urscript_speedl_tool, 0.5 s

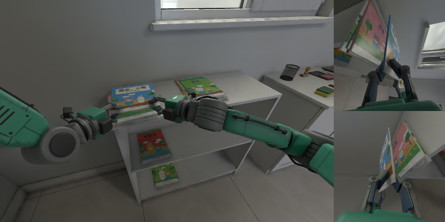R -50 286 411, -75 26 61, 20 97 -17, 5. L -164 286 378, 32 26 91, 8 -97 25, 6. Base. Camera 400, 0 61 79, 100 0 0

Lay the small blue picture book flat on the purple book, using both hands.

speedl(in_tool([-0.011, -0.064, -0.024, 0.01, 0.11, 0.03]), a=5) # right
rq_move(255) # right
speedl(in_tool([0.003, 0.065, -0.020, 0.00, -0.12, 0.03]), a=5) # left
rq_move(255) # left
set_base([0.000, 0.000, 0.000])
